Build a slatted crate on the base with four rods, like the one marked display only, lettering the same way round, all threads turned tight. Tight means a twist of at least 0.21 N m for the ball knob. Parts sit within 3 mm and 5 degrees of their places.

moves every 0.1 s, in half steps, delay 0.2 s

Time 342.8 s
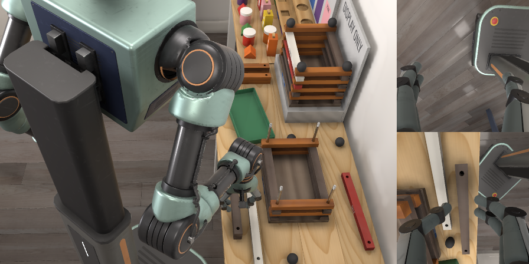C550 R530791425500600500400500498037t500473646i512526647m488526646e487710363 L392844480500600500577500436126t500575645i512426647m488426647e377711454

R499512543
R498518563
R499522568
R498528556
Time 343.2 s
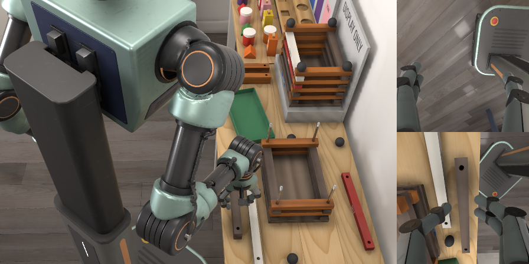C550 R530793429500600500400500498037t500473646i512526647m488526646e485713368 L392844480500600500577500436126t500575645i512426647m488426647e377711454

R501536538
R501540516
R500538504
R502524499
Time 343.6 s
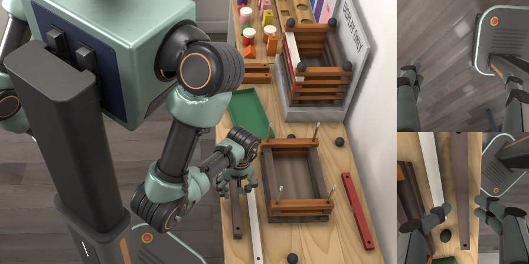C550 R530799440500600500400500498037t500473646i512526647m488526646e481718382 L392844480500600500577500436126t500575645i512426647m488426647e377711454

hold
hold
hold
Rt500506500i500495500m500495500
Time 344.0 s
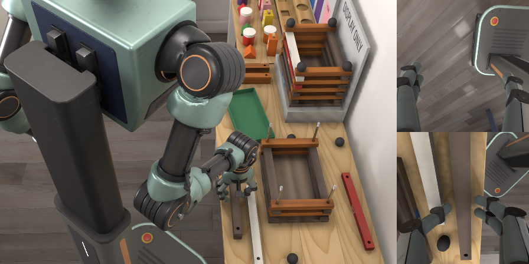C550 R530804441500600500400500498037t500473646i512526647m488526646e482719384 L392844480500600500577500436126t500575645i512426647m488426647e377711454

hold
Rt500506500i500495500
Rt500506500i500495500m500495500
Rt500506500i500495500m500495500
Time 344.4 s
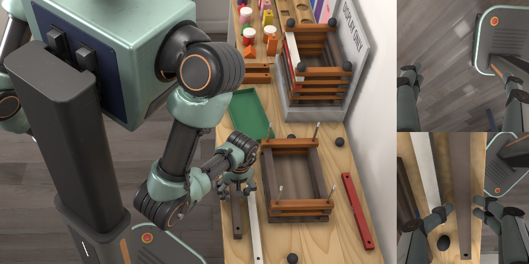C550 R530804441500600500400500498029t500477646i512523647m488523646e482719383 L392844480500600500577500436126t500575645i512426647m488426647e377711454

Rt500506500i500495500m500495500
Rt500506498i500496499m500497499
R500500500t500517492i500487495m500488495
Rt500527485i500479490m500479491
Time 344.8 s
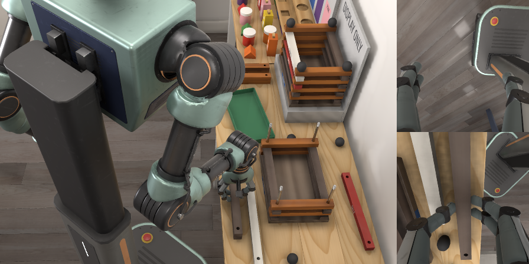C550 R530804441500600500400500498021t500481646i512519647m488519647e482719383 L392844480500600500577500436126t500575645i512426647m488426647e377711454

Rt500529483i500476489m500477490
R500486500t500529484i500475489m500476490
R500464500t500528485
R503440501
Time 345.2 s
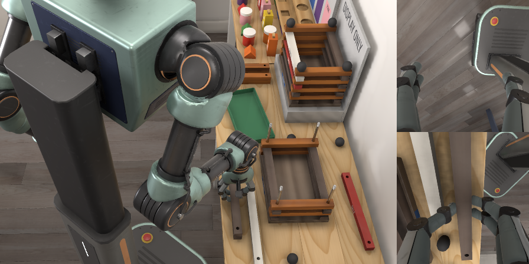C550 R530804441500600500400500498018t500484645i512519646m488519646e482719383 L392844480500600500577500436126t500575645i512426647m488426647e377711454

R510422501
R526412500
R547412498
R567410500
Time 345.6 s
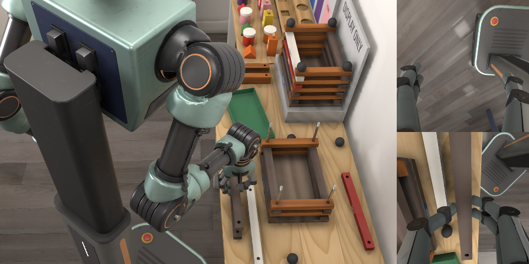C550 R531793441500600500400500498017t500484645i512519646m488519646e481718382 L392844480500600500577500436126t500575645i512426647m488426647e377711454

R577404498
R580402498
R578404499
R571418499
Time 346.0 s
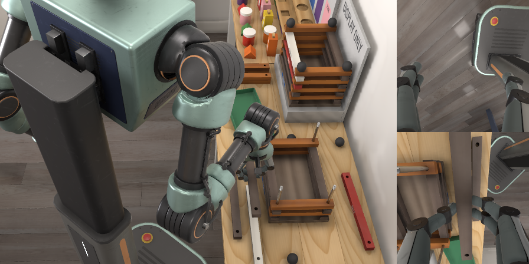C550 R543774440500600500400500498017t500484645i512519646m488519646e499719375 L392844480500600500577500436126t500575645i512426647m488426647e377711454

R565434498
R564462499
R571488499
R587510498
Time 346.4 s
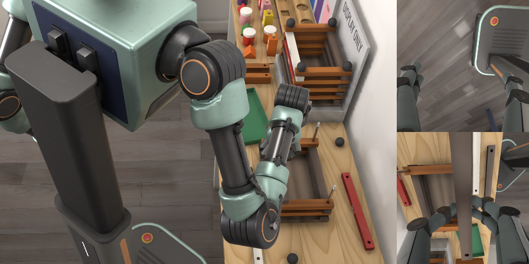C550 R558757440500600500400500498017t500484645i512519646m488519646e531711367 L392844480500600500577500436126t500575645i512426647m488426647e377711455

R605520496
R602520498
R574516500
R545510499
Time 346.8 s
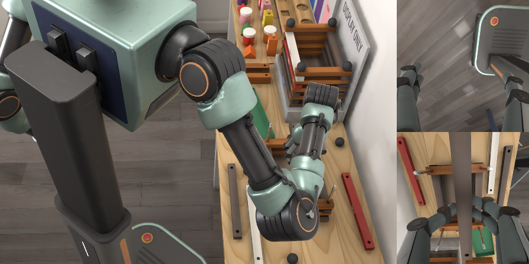C550 R575757439500600500400500498017t500484645i512519646m488519646e546703366 L392844480500600500577500436126t500575645i512426647m488426647e377711455

R523504499
R510500501
hold
R500498500
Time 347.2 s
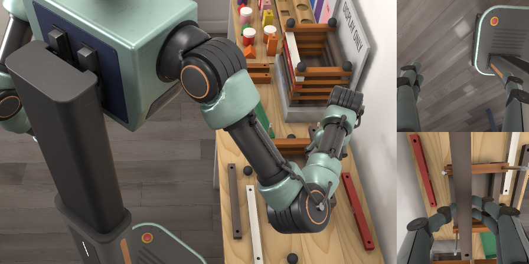C550 R587760439500600500400500498017t500484645i512519646m488519646e550703370 L392844480500600500577500436126t500575645i512426647m488426647e377711454

hold
hold
hold
R497498499
hold
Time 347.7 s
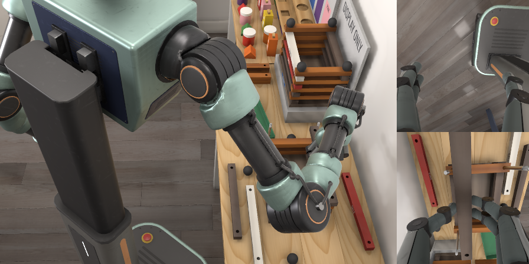C550 R588760439500600500400500498017t500484645i512519646m488519646e550703370 L392844480500600500577500436126t500575645i512426647m488426647e377711454

R496498500
hold
R497498499
hold
R499498503
R509500521
